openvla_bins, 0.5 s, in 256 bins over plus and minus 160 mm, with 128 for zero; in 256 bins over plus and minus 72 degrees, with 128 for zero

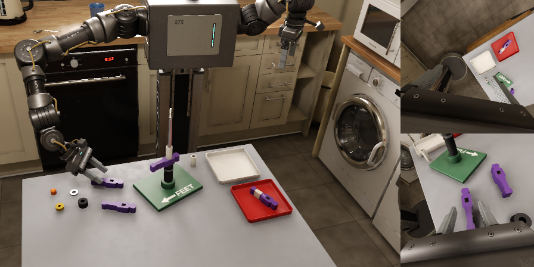R -350 147 1470, 71 60 36, -8 57 -81, 50. L 307 -265 1468, -7 81 59, -44 50 -74, 110. Camera 1050, 7 -81 -58

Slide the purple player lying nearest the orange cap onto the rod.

138 137 133 128 128 128 115 128 128 128 128 128 128 255
